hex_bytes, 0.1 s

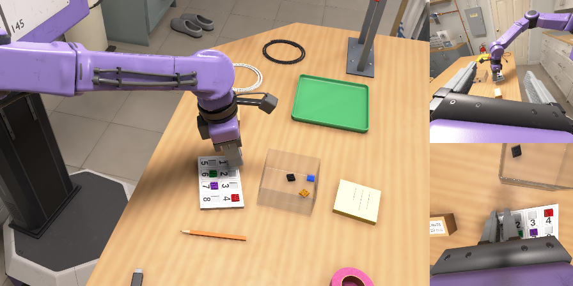R 51 597 555, 26 97 2, 7 0 -100, 13. L 29 336 896, -19 7 -98, -93 32 20, 94. Camera 1482, 1 71 70, 100 -2 0

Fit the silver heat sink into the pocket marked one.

800800800800800800B40800800800800800800000
